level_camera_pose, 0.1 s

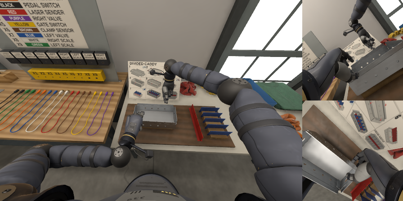R 96 488 441, 3 69 -72, -3 72 69, 24, tips 15 19 124, 15 74 126, 6 43 74, -10 41 66, -21 39 60. L -50 482 304, 16 70 70, -16 71 -68, 25, tips 15 -19 124, 15 -74 125, 6 -44 74, -10 -41 66, -21 -39 60. Base. Camera 1393, 0 74 68, 100 0 0
R524622360503569428497572569024t500500500i500500500m500500500r500500500l500500500 L488620326516570570484571432025t500500500i500500500m500500500r500500500l500500500 B500500500

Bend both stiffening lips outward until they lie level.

R524623360503569428497572569024m500500501r500500499 L487622326515570570485572432025r500500499
